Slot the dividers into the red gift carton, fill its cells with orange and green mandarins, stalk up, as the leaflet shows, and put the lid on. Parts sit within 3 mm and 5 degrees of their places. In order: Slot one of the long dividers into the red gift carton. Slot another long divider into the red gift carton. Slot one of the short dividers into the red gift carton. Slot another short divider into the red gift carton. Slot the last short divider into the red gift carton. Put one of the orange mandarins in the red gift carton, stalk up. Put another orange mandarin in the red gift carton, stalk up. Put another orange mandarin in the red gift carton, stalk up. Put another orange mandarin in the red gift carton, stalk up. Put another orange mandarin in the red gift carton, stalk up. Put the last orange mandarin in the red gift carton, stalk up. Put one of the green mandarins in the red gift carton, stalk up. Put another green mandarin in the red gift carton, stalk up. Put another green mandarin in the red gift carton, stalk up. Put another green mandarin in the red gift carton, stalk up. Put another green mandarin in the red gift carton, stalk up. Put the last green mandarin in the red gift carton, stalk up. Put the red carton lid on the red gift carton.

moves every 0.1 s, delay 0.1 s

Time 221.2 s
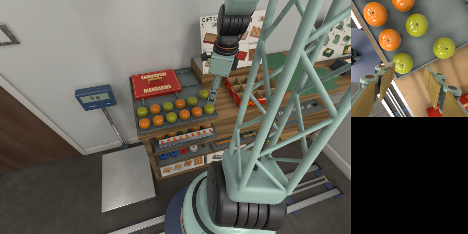C552 R548632391501600501531498595062e544446330

R470505482499489502500
R475508485499494502500
R484509490499497502500
R492508495
R497505498
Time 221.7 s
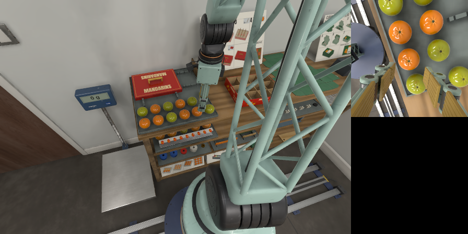C552 R535636383501600501516499599062e537446328

hold
hold
hold
R499507500
R499514500
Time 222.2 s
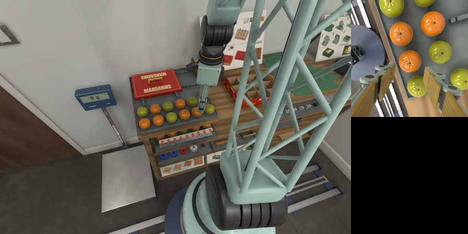C552 R534637383500600501517499599062e537446330

R499519501
R499519499
R500516500
R500511499
R500505499
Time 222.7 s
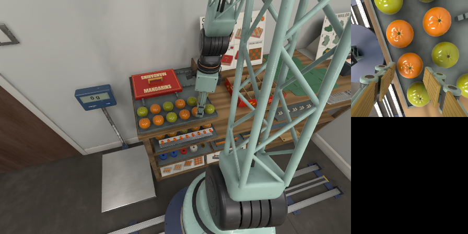C552 R534646383500600500517500599062e536451341

hold
hold
R500500500500500500487
hold
hold
hold
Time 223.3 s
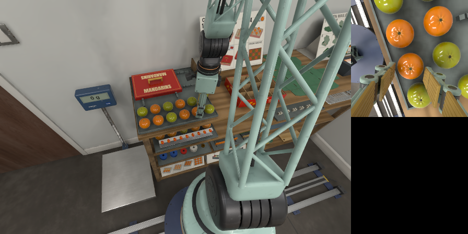C552 R534647382500600500517500599061e536451342

hold
hold
R500500500500500500496
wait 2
R500491500
R501481501
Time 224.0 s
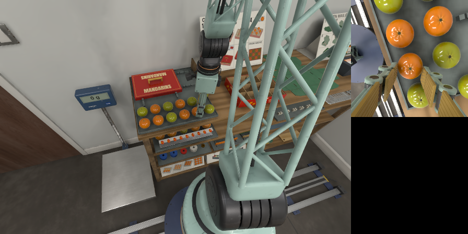C552 R534647383500600500517500599051e536451342

R504471503
R508467508499501500500
R519471518499504500500
R530480529500506500500
R538490535499508499500
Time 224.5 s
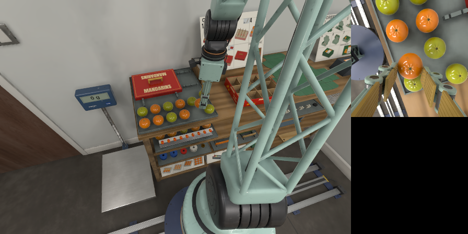C552 R538632387499600501519499598051e540445328

R541496537500510498500
R543500539501510498500
R543500538501509498500
R543501538501509497500
R542501538501510497500
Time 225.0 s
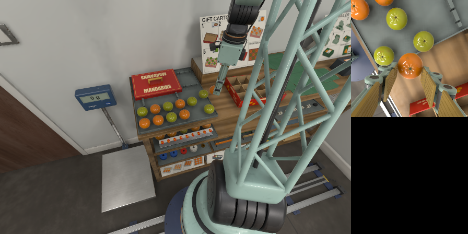C552 R560629406497600499535502594051e550450338

R542501539502510497500
R543501539502509498500
R542502538502509498500
R540503536501508498500
R534505531501506498500
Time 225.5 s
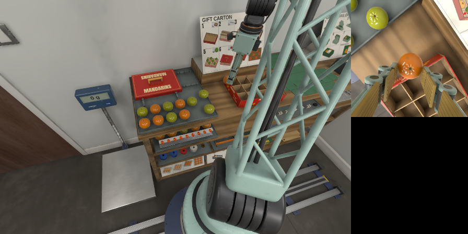C552 R582629427498600499551502586051e562458351

R527507525502504498500
R518508516
R510507509
R504505504
hold
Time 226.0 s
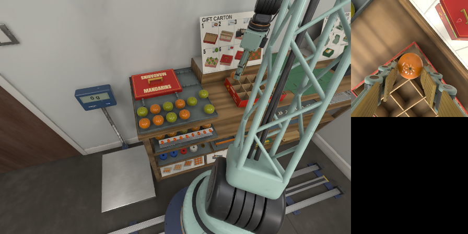C552 R595632438499600500556501583051e569464360

hold
hold
R500507500
R501515500
R501520500
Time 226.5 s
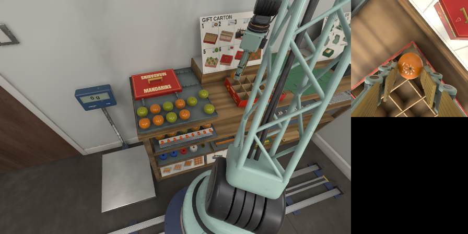C552 R595634439500600500556500583051e569464361

R500519500
R500516500
R500511500
R500504500
hold
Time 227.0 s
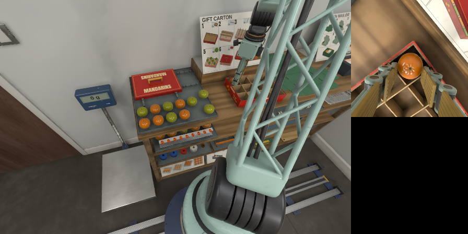C552 R595643439500600500556500583051e571469366

R500500500
hold
R500500500500500500510
R500500500500500500507
hold
hold
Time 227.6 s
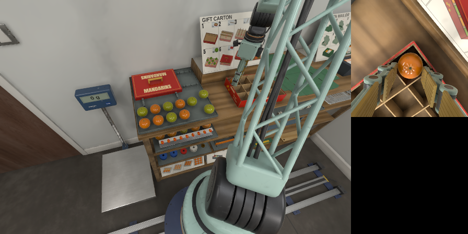C552 R595644439500600500556500583058e571469367

hold
hold
R500491500
R498483499
R490477495
R480478490
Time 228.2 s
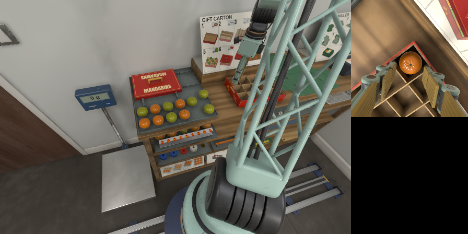C552 R595639438500600501556499583058e570467364

R467482484499499500500
R457489479499498500500
R452495478
R452498476499499501500
R452500477499498501500
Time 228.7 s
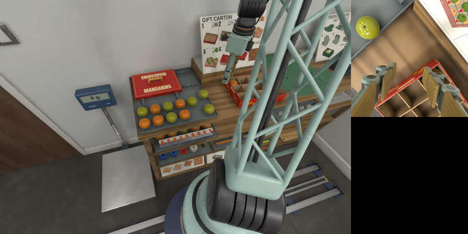C552 R574632428501600501555498583058e558458354

R452500476
R451500476499498502500
R451501477
R451501477499499502500
R451500476499498502500
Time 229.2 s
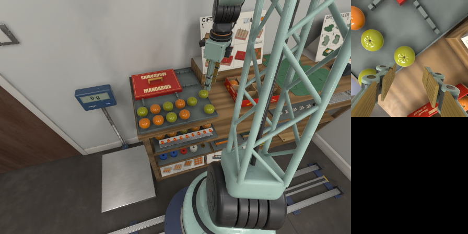C552 R547632416502600501553498585058e544453345

R451500475
R452501476498498503500
R453502478
R455503478
R462506481499499503500
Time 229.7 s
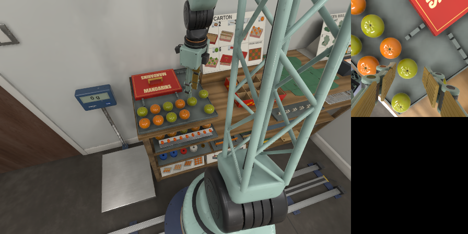C552 R521632403502600501550498586058e531450338

R471508486
R482509491
R490508496
R496505499
R499502500
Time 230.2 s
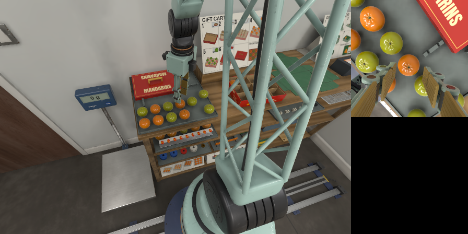C552 R509636397501600501549499587058e524450337

hold
hold
R499507500500500500504
R499514500
R499519500
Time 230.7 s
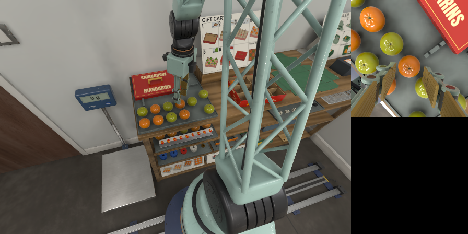C552 R509638397500600500549500587060e524451339

R499520499
R499516500
R500511500
hold
hold
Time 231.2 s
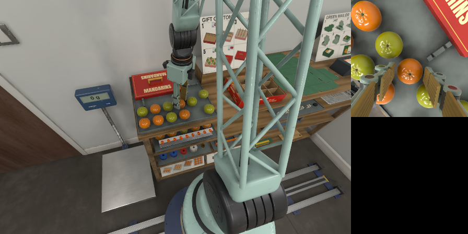C552 R509647397500600500549500587062e521455348

R500500500
hold
hold
hold
R500500500500500500487
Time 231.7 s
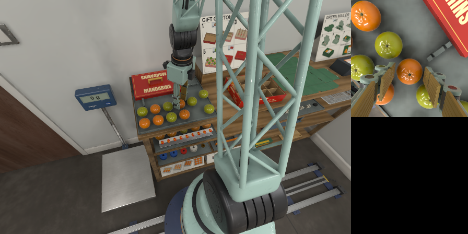C552 R509647397500600500549500587062e521455348

hold
hold
hold
hold
R500500500500500500495
hold
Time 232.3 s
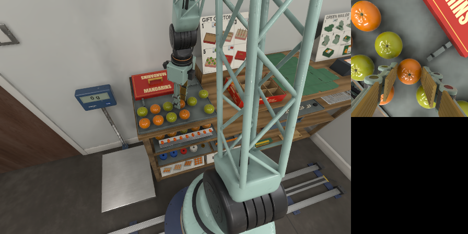C552 R509647397500600500549500587052e521455348

hold
R500492500
R501482500
R504471501
R509467504
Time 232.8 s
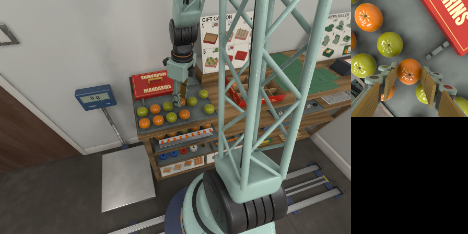C552 R509641397500600501549499587051e522453345

R522471510499502500500
R535480516499504500500
R544490520499505500500
R549495520500506498500
R551498521500507497500
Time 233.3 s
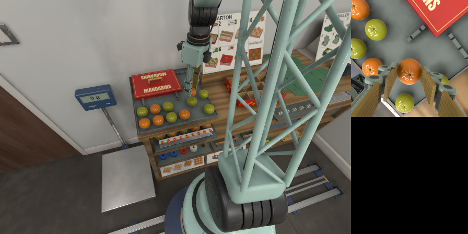C552 R525630405497600500554502584051e533449336

R551500521500508497500
R551501522501508497500
R551501522501507497500
R552501521501507497500
R552502522501507497500
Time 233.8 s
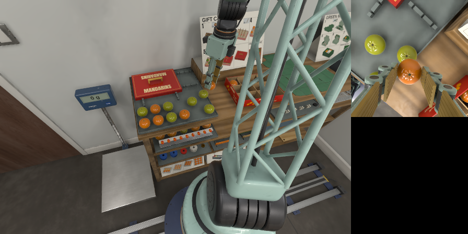C552 R553629416498600500566502575051e546452343

R551501521501507497500
R550501521500508497500
R551501521500508497500
R551501521501507498500
R551501521501507498500
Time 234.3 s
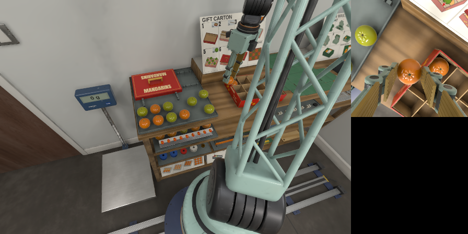C552 R580629427498600499576502566051e560457351

R551501522501507498500
R551501522501508498500
R551501521501508497500
R550503521501506497500
R547504520501505498500
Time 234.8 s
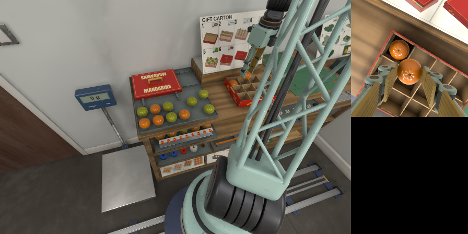C552 R608629439498600500584502555051e574464358

R540505517
R532507513501502498500
R521508509
R512508505
hold
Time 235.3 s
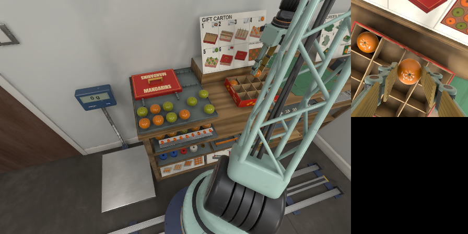C552 R625632446499600500586501551051e585472365

R501502500
R500500500
hold
R500501500
R500507500
R500514500
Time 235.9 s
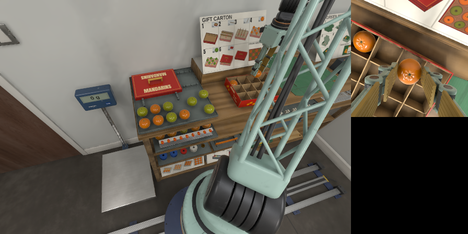C552 R626633447500600500586500551051e585472366

R500520500
R500520500
R500516500
R500510500
R500505500
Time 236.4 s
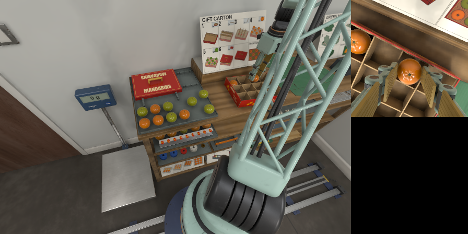C552 R626642447500600500586500551051e588476370

hold
hold
R500500500500500500511
hold
hold
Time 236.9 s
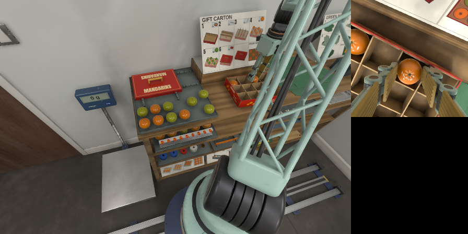C552 R626644447500600500586500551058e588477371

hold
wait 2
R500492500
R499483499
R491477494500499500500
R481477488
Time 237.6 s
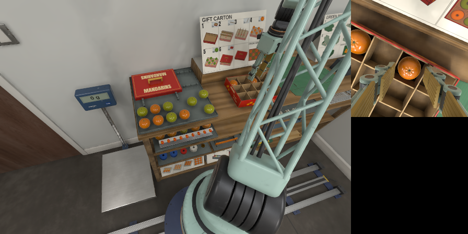C552 R625640446500600500586500551062e587475369

R469482481500497500500
R461489476499496500500
R455495473499494500500
R454498472499493501500
R454499471499493501500
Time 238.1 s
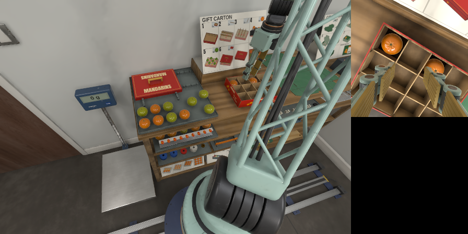C552 R608632436501600501583498556062e575464358

R455500472498493501500
R454500471498493502500
R454500472499493502500
R454500472499493502500
R454500472498493502500
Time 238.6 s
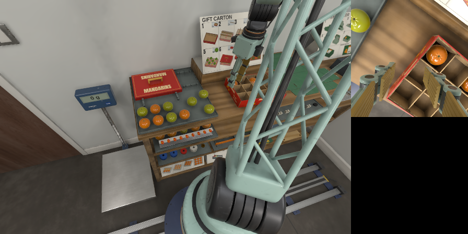C552 R583632420502600502574498567062e561455348

R455500472498493502500
R454500471498493502500
R454500472499493502500
R454500472498493502500
R454500471498493503500
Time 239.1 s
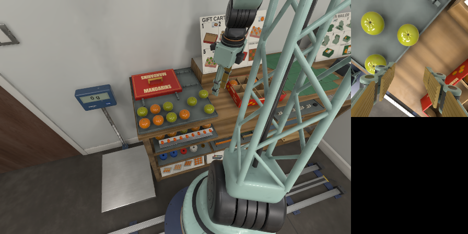C552 R557632405502600502565497576062e548449338

R454501472498493503500
R455500472499493503500
R454500472499493503500
R455501473498494502500
R458504475498495502500
